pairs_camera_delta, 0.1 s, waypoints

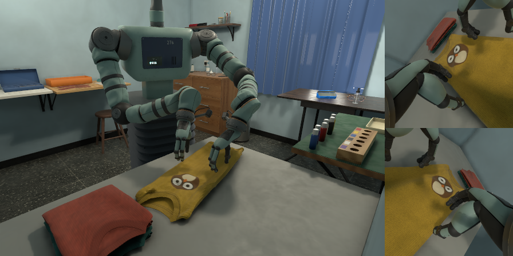R -29 89 759, 0 94 34, -29 33 -90, 51, tips 13 7 104, 18 71 105, 4 71 105. L 88 114 693, 0 94 34, 71 -24 66, 51, tips 13 -8 105, 18 -71 105, 3 -71 106. Base. Camera 398, 0 -94 -34

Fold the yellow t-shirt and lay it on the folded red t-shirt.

R: position x=+1 y=+1 z=+1 rotation rx=+0.1 ry=-0.4 rz=-0.2 grip=-1 thumb thumb_x=+0 thumb_y=+0 thumb_z=+0 index index_x=+0 index_y=+0 index_z=+0 middle middle_x=+0 middle_y=+1 middle_z=+0 | L: position x=-1 y=+0 z=+0 rotation rx=+0.2 ry=+0.6 rz=+0.3 grip=+1 thumb thumb_x=+0 thumb_y=+0 thumb_z=+0 index index_x=+0 index_y=+0 index_z=+0 middle middle_x=+0 middle_y=-1 middle_z=-1 | base forward=+0 left=+1 turn_left=-0.1
